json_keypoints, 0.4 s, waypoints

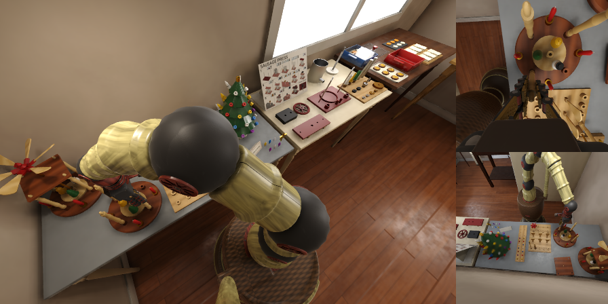R 377 427 900, -2 1 -100, 98 17 -2, 15. Base. Camera 40 170 1589, 50 -21 -84, -38 -92 0
{"arm": {"points": [379.6, 425.9, 1020.4, 360.1, 424.4, 900.7, 394.9, 430.5, 900.2]}, "base": [0.0, 0.0, 0.000]}

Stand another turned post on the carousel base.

{"arm": {"points": [379.4, 425.5, 1020.5, 347.2, 421.8, 901.1, 406.7, 432.2, 900.0]}, "base": [-0.1, -0.1, 0.000]}
